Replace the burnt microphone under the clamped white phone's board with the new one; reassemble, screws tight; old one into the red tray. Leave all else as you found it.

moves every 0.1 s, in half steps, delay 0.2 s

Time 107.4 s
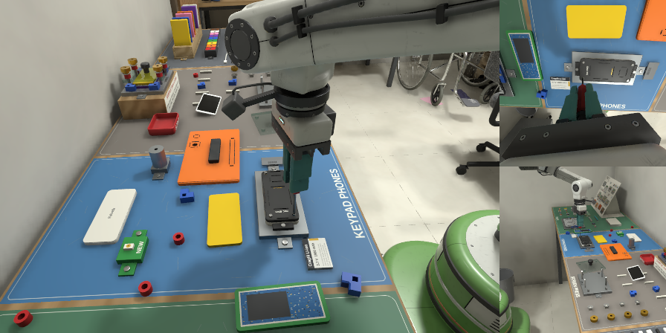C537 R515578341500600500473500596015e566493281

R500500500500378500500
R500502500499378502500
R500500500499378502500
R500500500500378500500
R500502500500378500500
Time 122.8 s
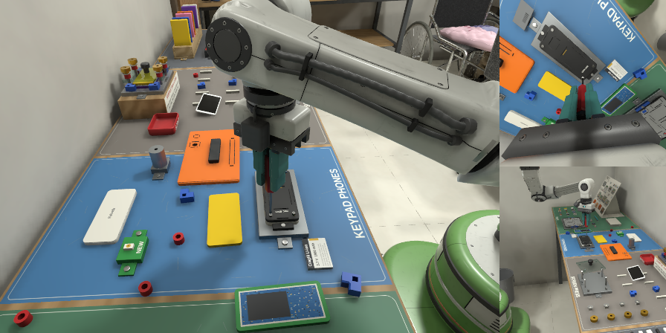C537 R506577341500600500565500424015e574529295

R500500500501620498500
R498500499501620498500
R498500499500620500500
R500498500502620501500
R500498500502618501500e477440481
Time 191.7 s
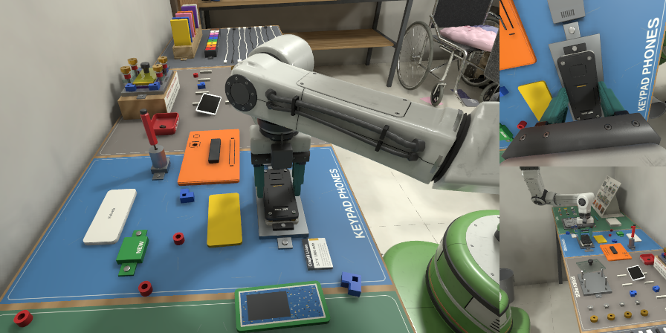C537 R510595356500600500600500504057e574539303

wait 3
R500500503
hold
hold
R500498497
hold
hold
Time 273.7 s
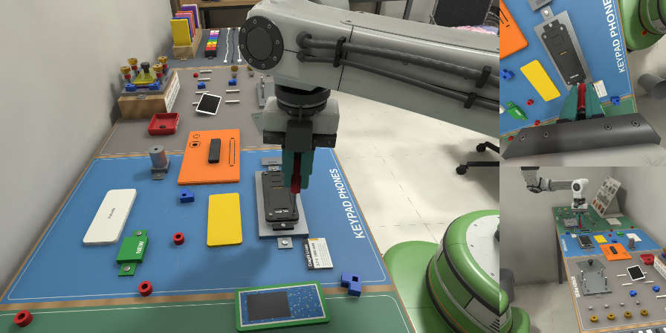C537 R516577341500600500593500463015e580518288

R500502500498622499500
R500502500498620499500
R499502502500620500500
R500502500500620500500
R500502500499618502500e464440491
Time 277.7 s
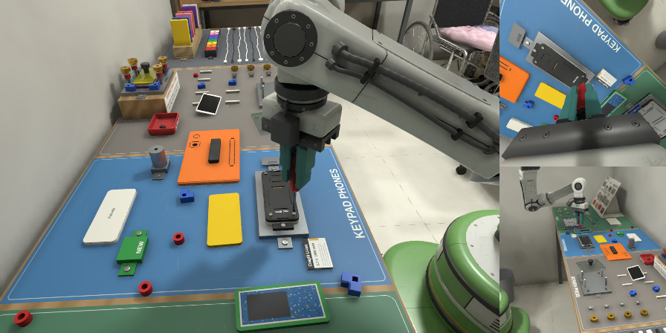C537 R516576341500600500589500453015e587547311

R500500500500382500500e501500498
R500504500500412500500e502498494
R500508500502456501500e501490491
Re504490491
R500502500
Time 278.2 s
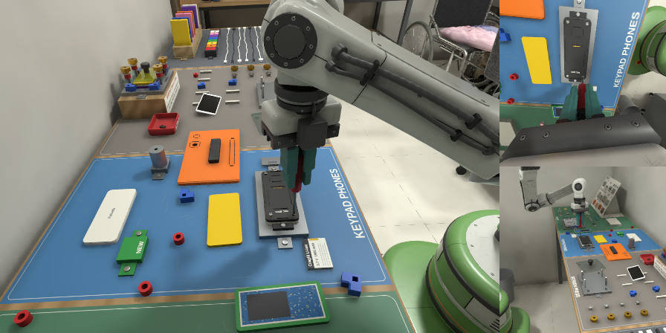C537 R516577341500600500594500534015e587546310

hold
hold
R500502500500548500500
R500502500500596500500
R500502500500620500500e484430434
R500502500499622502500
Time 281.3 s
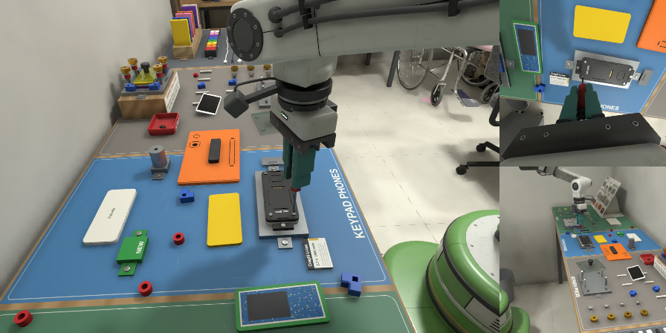C537 R516576341500600500444499583015e570498282

R500500500498380499500
R500500500498380499500
R500500500500380500500
R500500500500380500500
R500500500500380500500e528572536
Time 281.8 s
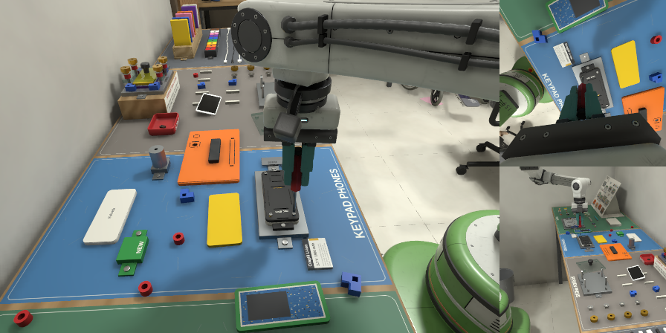C537 R516576341500600500401500490015e577514286

R500500500500382500500
R500500500500382500500
R500500500500380500500
R500500500498380499500
R500500500498380499500
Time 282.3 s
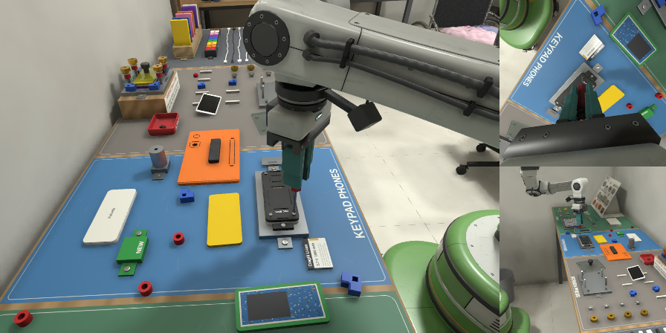C537 R516576341500600500462500408015e584532297

R500500500500380500500
R500500500500380500500e512558561
R500498500500382500500e506532536
R500500500500382500500e502510511
R501500498500380500500e500502500
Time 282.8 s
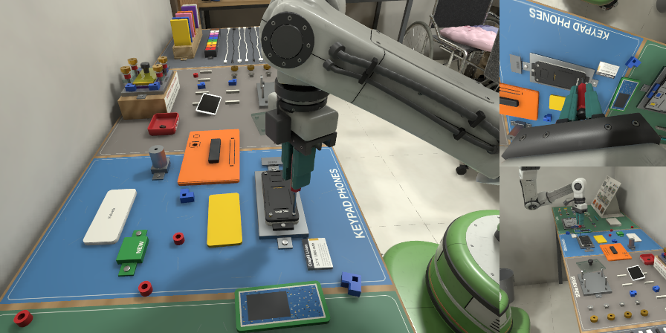C537 R516576341500600500564500423015e587547311

R502500501500380500500e500500500
R502498501500380500500e500498500
R500502500500402500500e501496496
R500508500500448500500e501492491
R500508500e503490490
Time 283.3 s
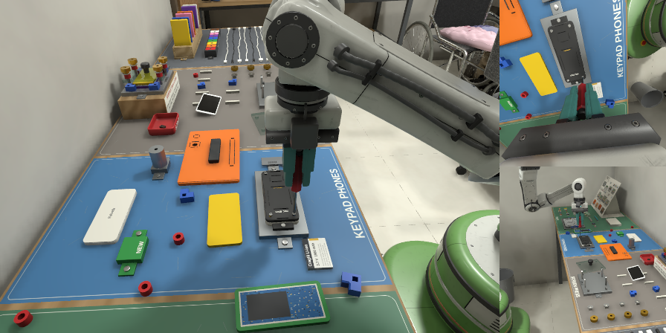C537 R516576341500600500598500519015e588547311

Re502494494
R500502500
R500502500500500500500
hold
R500502500500504500500
R500502500500544500500
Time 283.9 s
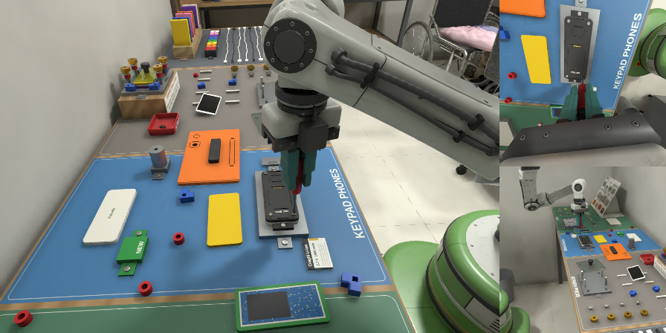C537 R516578341500600500595500532015e588545310

R500502500500590500500
R500502500500616500500e484432434
R500502500500622500500
R500502500500622500500
R500502500500622500500
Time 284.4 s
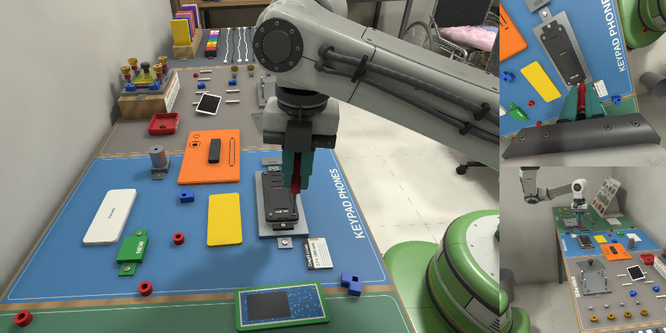C537 R516578341500600500592500460015e585533298

R499502502500622500500
R499502502499622502500e470426460
R499502502499622502500
R500502500500622500500
R500502500500620500500
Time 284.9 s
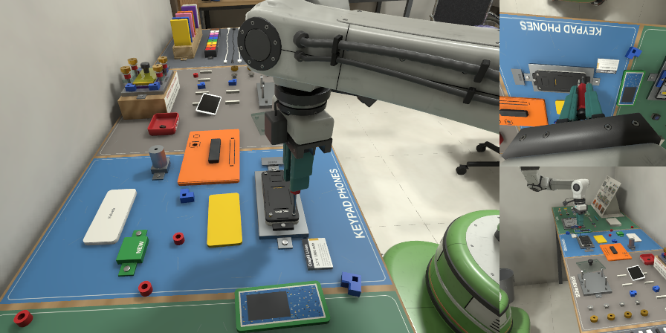C537 R516578341500600500507500400015e578515287

R500502500499620502500
R500502503499620502500
R500502500499622502500
R500502500500622500500
R500502500500620500500
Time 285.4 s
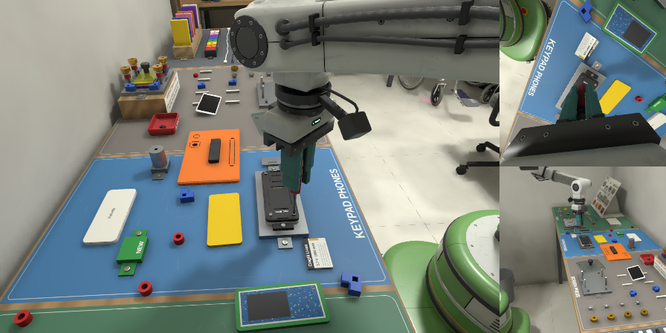C537 R516578341500600500415500448015e570499282

R500502500499616502500e478470499
R502502501499612502500e497498500
R500502500499610502500e499502502
R500502500500610500500e503504500
R500502500500610500500e500500500
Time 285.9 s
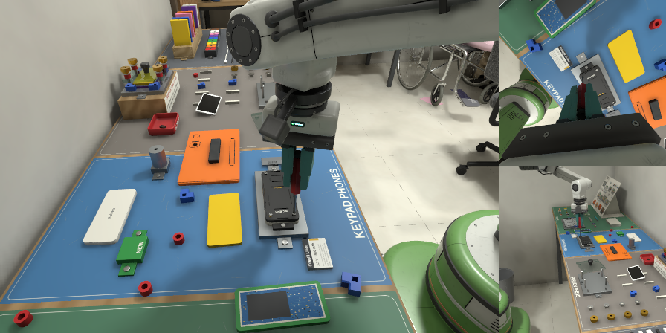C537 R516578341500600500412500547015e566492281

R500502500500608500500e503504500
R500500500500592500500e500500500
R500494500500552500500e506504499
R500490500500500500500
R500492500500440500500e525536503
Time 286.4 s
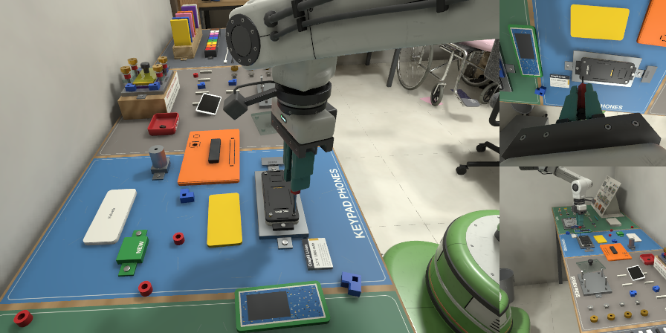C537 R516577341500600500474500597015e566492281

R500496500500398500500
R499498502500382500500
R499500502500380500500
R500500500500380500500
R500500500500380500500
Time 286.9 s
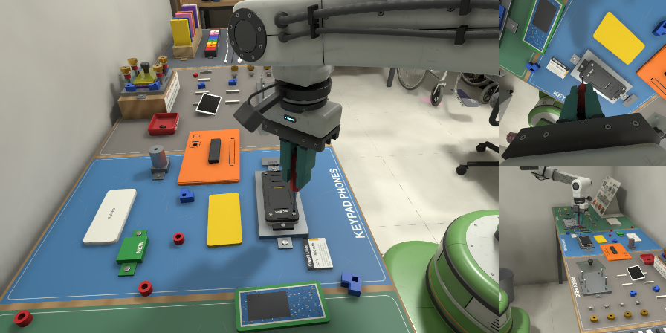C537 R516576341500600500412500547015e573504283

R500500500500382500500
R500500500498382499500
R500500500498380499500
R499500502500380500500
R500500500500380500500
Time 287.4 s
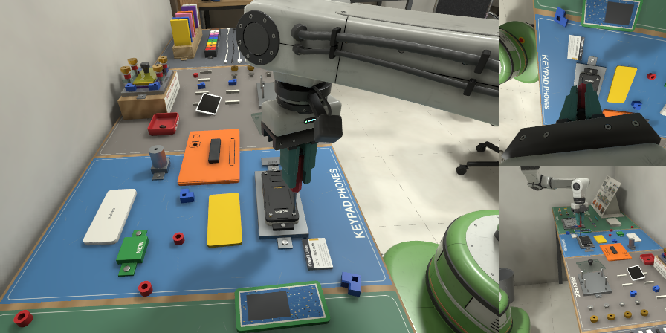C537 R515576341500600500417500444015e580521290

R500500500500380500500e522574551
R500500500500380500500
R500500500500380500500
R501500498498382499500
R500500500498382499500e508558560
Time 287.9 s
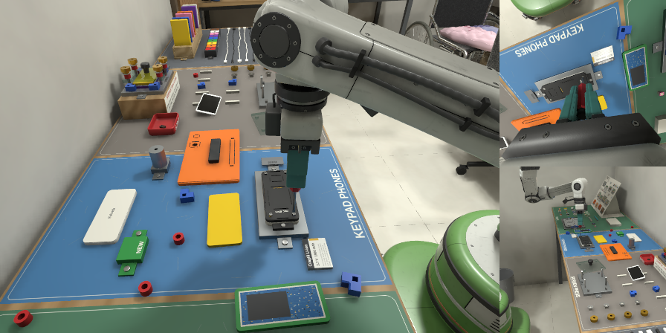C537 R515576341500600501511501401015e586539303

R500500500500380500500e504534538
R500500500500380500500e501512513
R501498498500382500500e500500500
R502498501500382500500e500498500
R502500501500380500500e501498498
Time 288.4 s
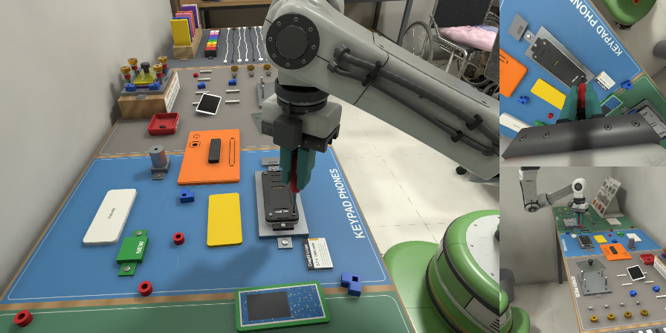C537 R516577341500600500593500462015e587547311

R502502501500398500500e502498497
R500506500500442500500e503494492
R500508500e503490490
Re503494492
R500502500500500500500
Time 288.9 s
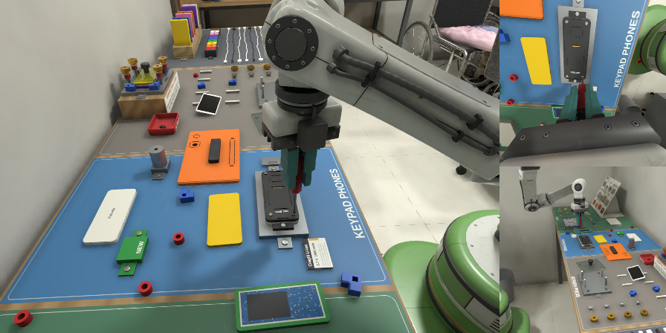C537 R516578341500600500595500530015e588546310

hold
hold
R500502500500546500500
R500502500500592500500
R500502500500612500500e486434435
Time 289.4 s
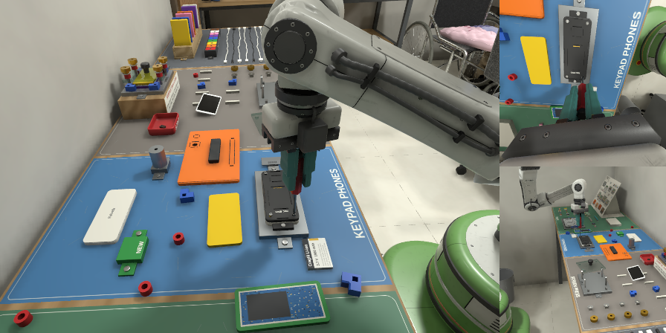C537 R516578341500600500598500519015e588544308

R500502500500614500500
R500502500500614500500
R500502500500614500500
R499502502498614499500
R499502502498614499500
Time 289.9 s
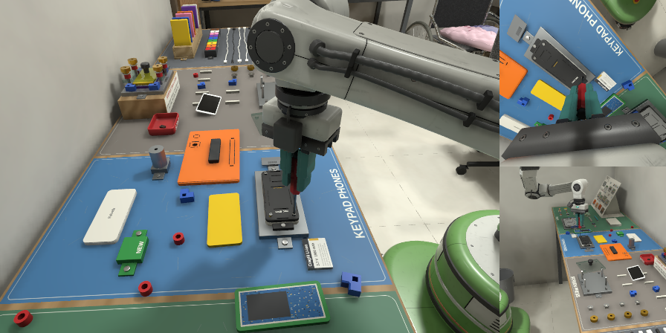C537 R516578341500600501569501427015e583527294

R499502502500614500500e469430465
R500502500500614500500
R500502500500614500500
R500502500500614500500
R502502501499614502500
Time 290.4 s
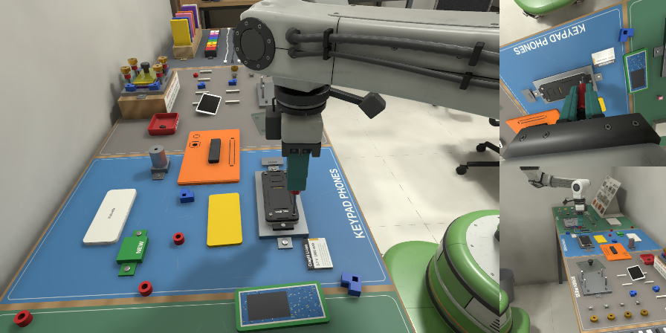C537 R516578341500600500474500404015e576510285

R502502501499612502500
R500502500500612500500
R500502500500612500500
R500502500500614500500
R500502500500614500500e480476500
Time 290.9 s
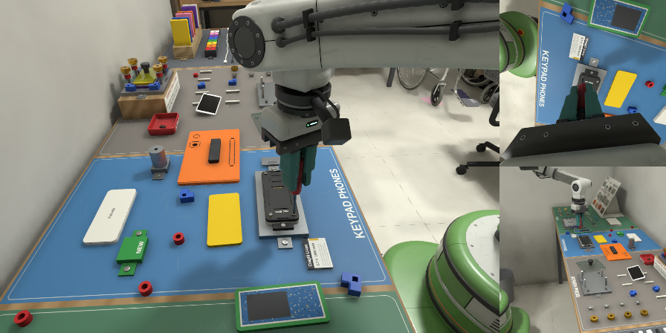C537 R516578341500600500404500472015e568495281

R500502500500612500500e497500500
R502502501499612502500e500502500
R502502501499612502500e503504500
R500502500500610500500e500500500
R500502500501590498500e504508501
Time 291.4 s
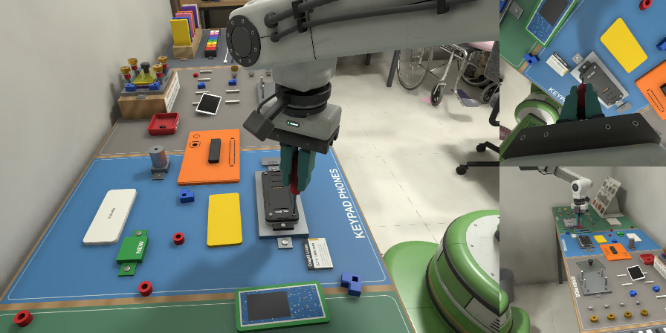C537 R516578341500600499426500567015e565492281

R500502500500568500500e506506499
R500502500500546500500
R500502500500532500500
R500502500500516500500
R500502500500506500500
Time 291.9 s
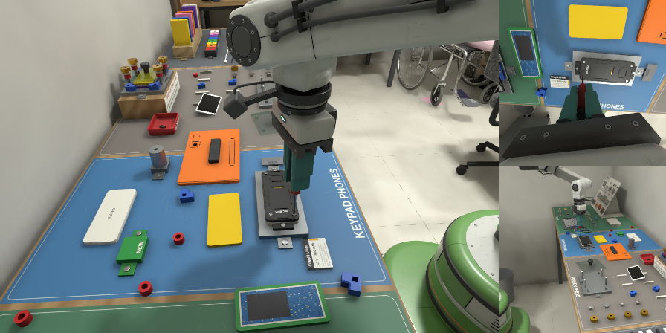C537 R516578341500600500475500597015e565491281

hold
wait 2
R500502500500502500500
R500502500500504500500
R500502500500504500500
hold
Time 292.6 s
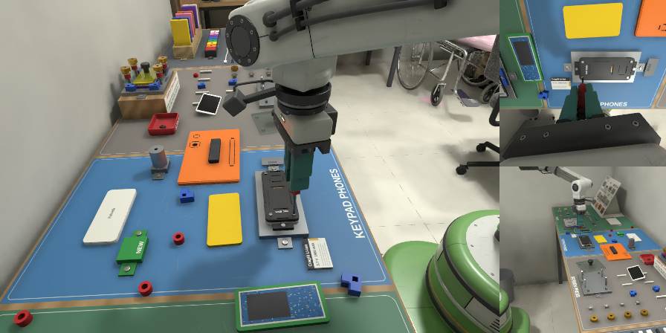C537 R516578341500600500479500598015e565490281

hold
R500500500500496500500
R500498500500490500500
R500492500e510510500
R500486500500488500500e516514499
R500486500500448500500e523530502
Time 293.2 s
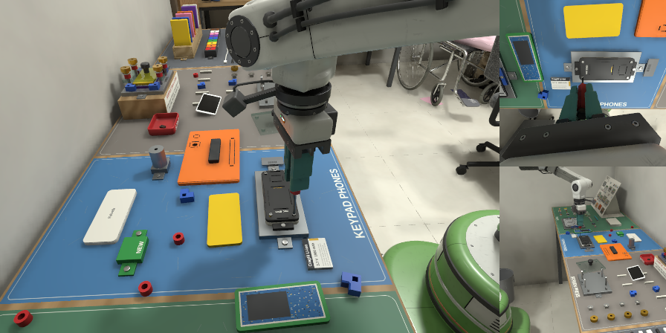C537 R516578341500600500475500597015e566491281

R499492502500404500500
R496496502500382500500
R494498501500378500500
R493498500500378500500
R490498500498378499500
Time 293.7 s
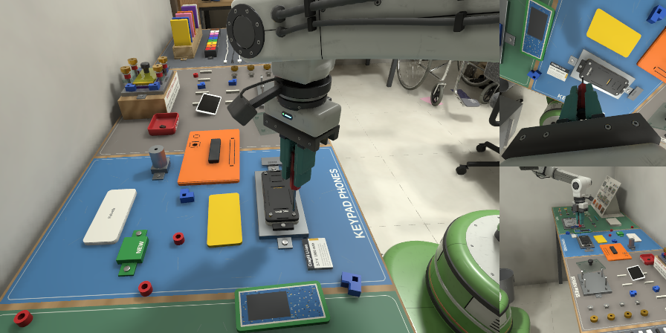C537 R515575341500600501420500560015e572503283

R490498500498378499500
R488498499500378500500
R488498499500378500500
R487498501500378500500
R487498501498378499500
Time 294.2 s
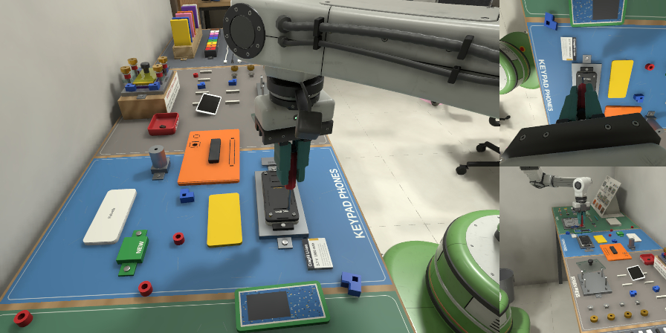C537 R513575341500600501411500455015e577519289

R487498501498378499500
R487498498500378500500
R488498499499378502500
R488498499500378500500
R490498500500378500500
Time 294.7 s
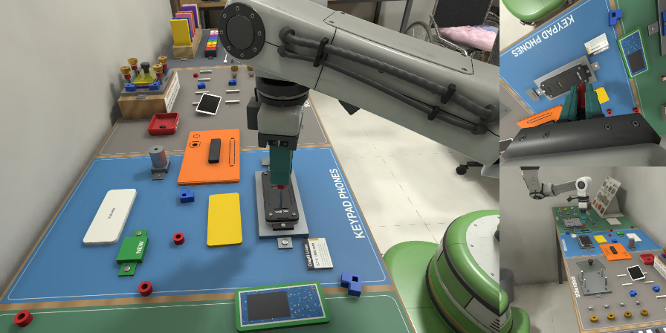C537 R509574341500600500500500400015e578536301

R490498500500378500500e494538538
R492498501498378499500e489512512
R493498500498378499500e490498497
R494498498500378500500e494498498
R496498499502378501500e497498498
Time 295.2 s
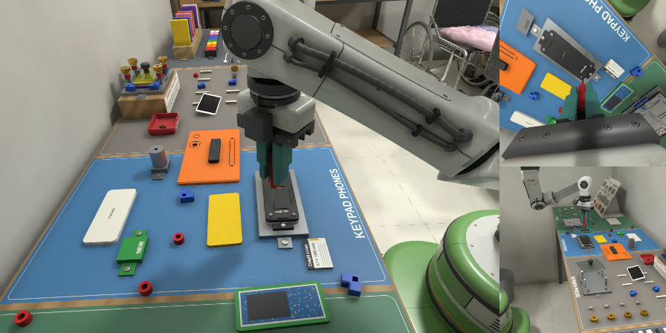C537 R507574341500600500589500455015e577545309

R497498500502386501500e498498499
R499498502500428500500
R500498500500472500500e498498499
hold
hold
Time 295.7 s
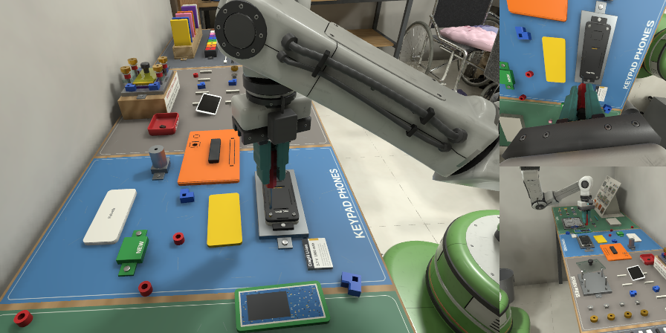C537 R506574341500600500592500539015e576545309

hold
R500508500500504500500e502494494
R500514500500508500500e505486486
R500514500500508500500e505484484
R500508500e502486484
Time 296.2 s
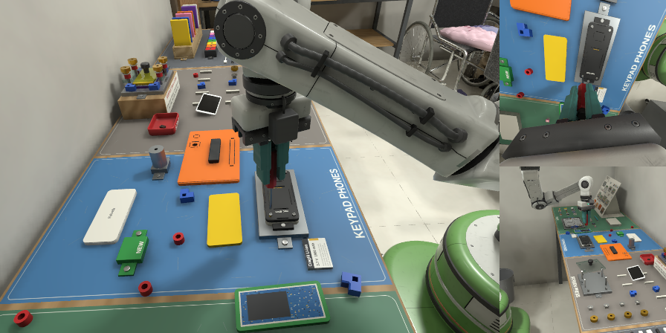C537 R506575341500600500592500538015e577543307

R500506500e501486486
R502504501e499484484
R500504500e498484486
R500504500e498486489
R500502500e499492492
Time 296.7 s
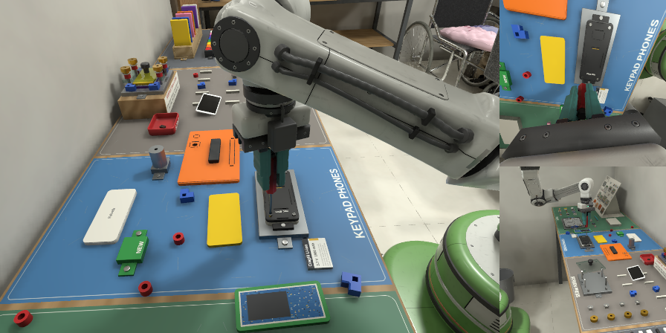C537 R506577341500600500593500536015e577539303

Re500498497
hold
hold
R500502500500548500500
R500502500500596500500e487448461
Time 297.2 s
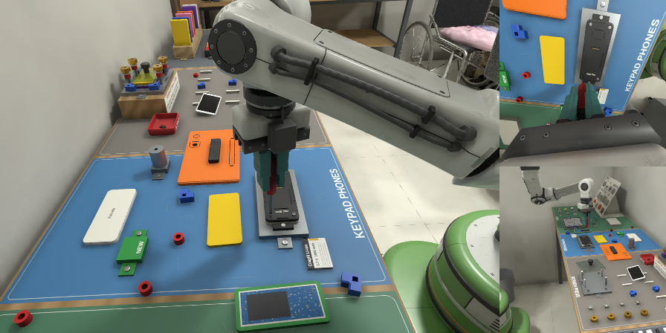C537 R506577341500600500593500536015e576538302

R500502500500620500500
R500502500500622500500
R500502500500620500500e477434461
R499502502499620502500
R499502502499622502500
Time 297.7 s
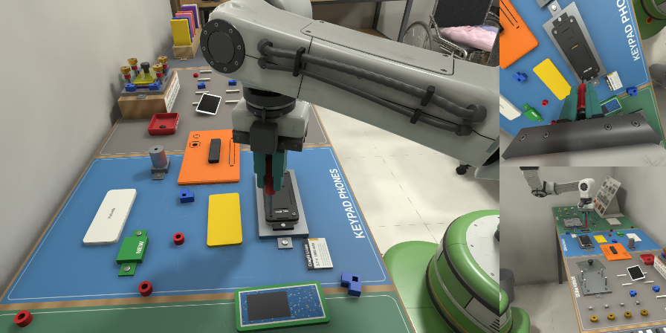C537 R506577341500600501587500451015e572523291

R499502502500622500500
R500502500500620500500e474440478
R502502501499620502500
R502502501499622502500
R499502502500622500500
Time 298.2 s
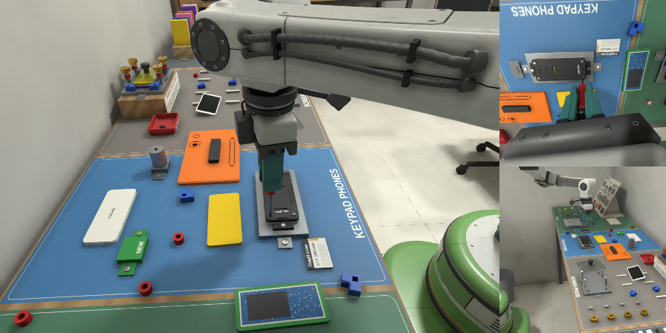C537 R506577341500600501498501400015e566507285

R499502502500620500500e469446492
R500502503499620502500
R502502501499618502500
R502502501500616500500e486476499
R500502500500616500500e494492501
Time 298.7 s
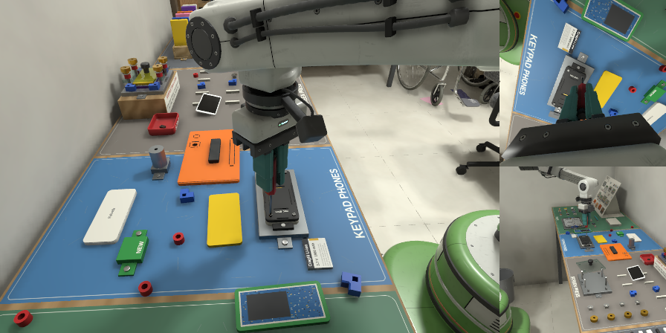C537 R506577341500600500410500456015e559494283

R500502500500616500500e494494501
R500502500500616500500e497498500
R502502501500614500500e503506500
R502502501499614502500e503504500
R500502500502614501500e500496500
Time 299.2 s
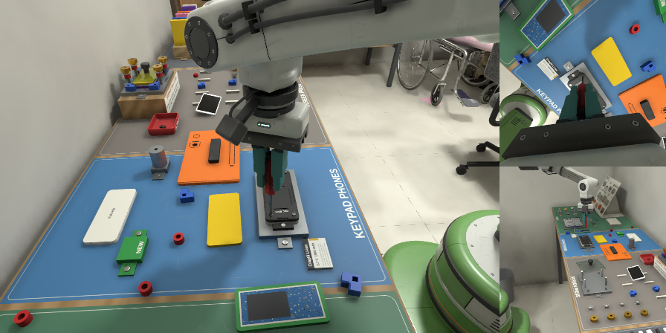C537 R506577341500600500416500555015e558492283

R500498500500586500500e498492499
R500492500500542500500
R502490501500482500500
R500492500500424500500
R500498500500390500500
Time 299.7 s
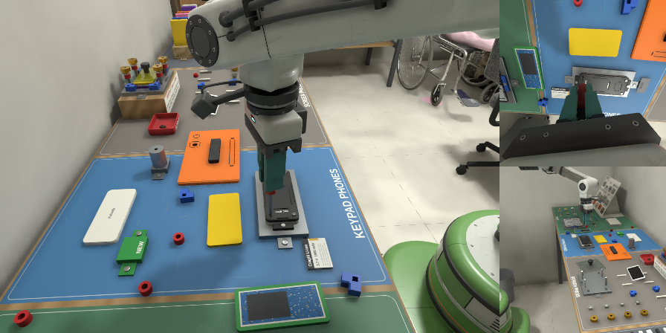C537 R506576341500600500469500595015e558491283

R499500502500382500500
R500500500500382500500
R500500500500380500500
R500500500500380500500
R499500502498380499500
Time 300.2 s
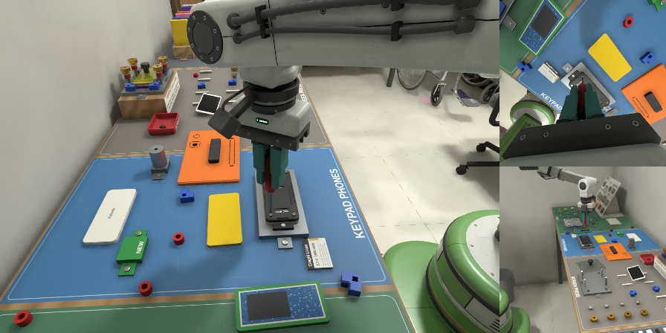C537 R506576341500600500404500528015e565504284

R500500500498380499500
R500500500500380500500
R500500500500380500500
R500500500500380500500e518554526
R500500500500380500500
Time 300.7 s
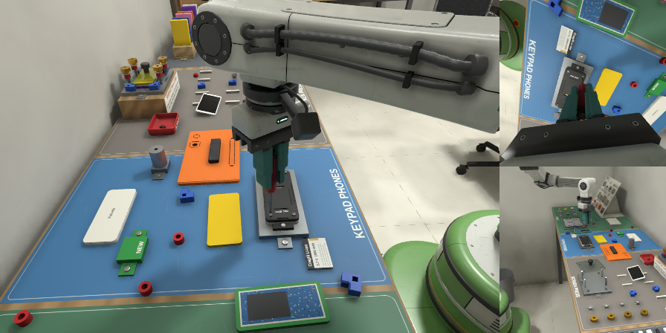C537 R506576341500600500431500428015e571519290

R498498499500380500500
R500498500500382500500
R501500498498382499500
R502500501500380500500
R502500501500380500500
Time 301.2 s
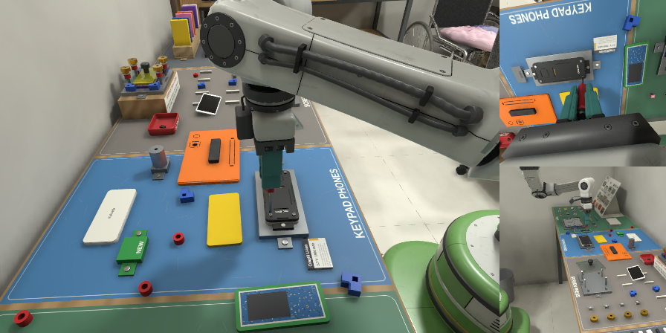C537 R506576341500600500531500405015e575535299

R500500500500380500500e509556556
R500500500498380499500e503538540
R500500500500380500500e501516518
R500500500500382500500e502504504
R501502498500412500500e501496496
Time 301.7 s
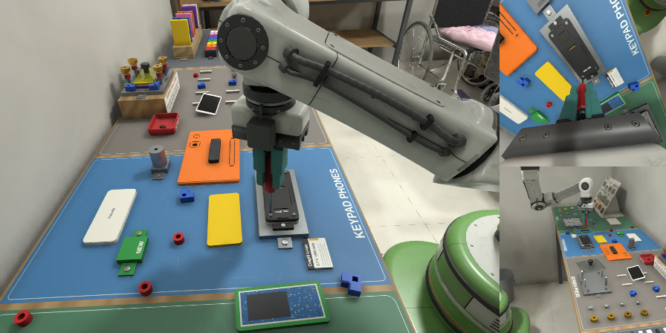C537 R506576341500600500599500483015e577547311

R502508501500458500500e503492490
R502508501e503492490
R500504500500498500500e501496496
hold
hold
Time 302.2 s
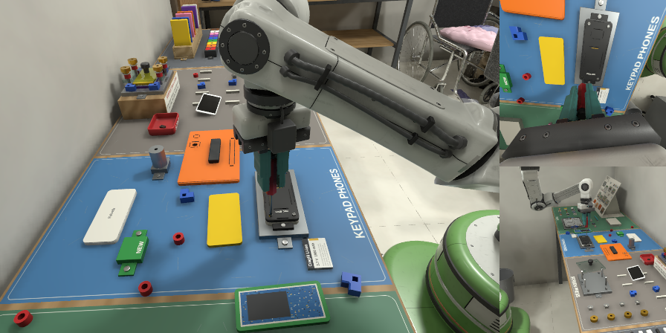C537 R506577341500600500594500533015e578545309

hold
R500502500500550500500
R500502500500598500500
R500502500500620500500e487434441
R500502500500622500500
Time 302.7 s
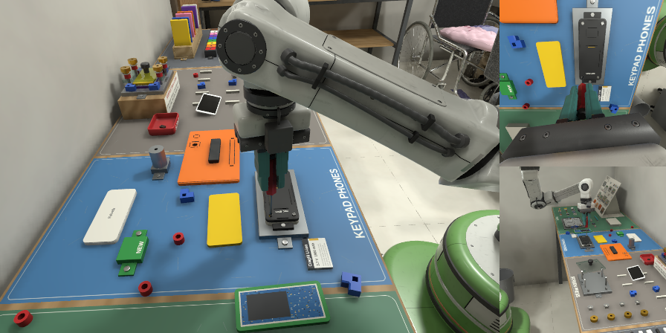C537 R506577341500600500600500501015e577541305

R500502500500622500500
R499502502500622500500
R499502502498622499500e475434459
R499502502498622499500
R500502500500622500500
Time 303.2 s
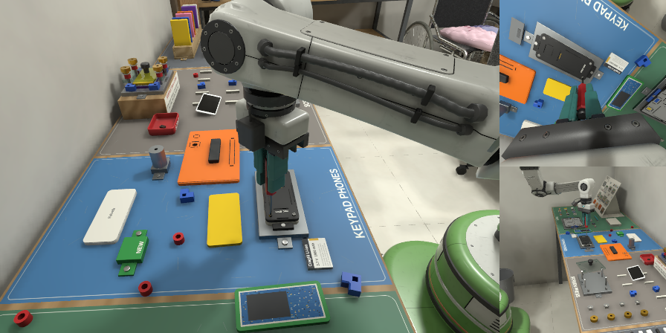C537 R506577341500600500547500412015e572524292

R500502500500620500500
R502502501499620502500e473436476
R502502501499620502500
R502502501500622500500
R499502502500622500500
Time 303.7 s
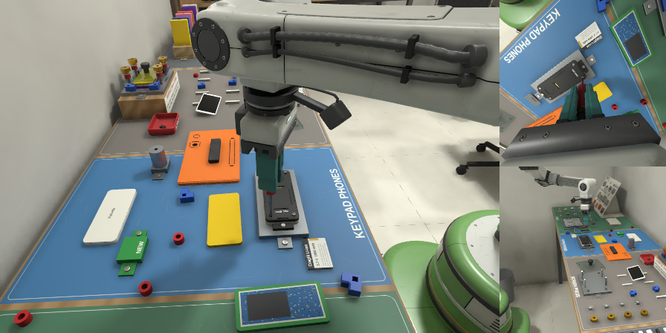C537 R506577341500600500444500417015e566508285

R500502500500620500500
R502502501500620500500
R502502501499620502500
R502502501499620502500
R500502500500618500500e487482501
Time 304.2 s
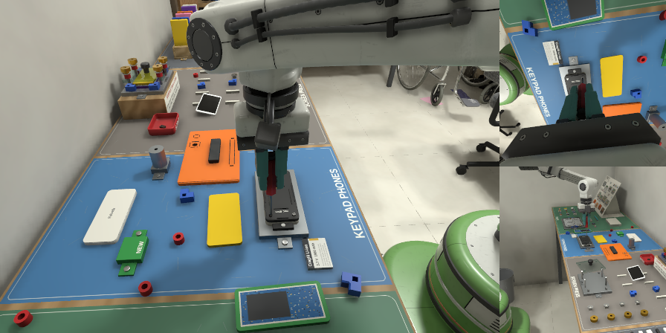C537 R506577341500600500401500511015e560495283

R500502500500616500500e498504503
R502502501500614500500e502508501
R502502501500610500500e497498500
R502498501500578500500e498494499
R502492501500534500500
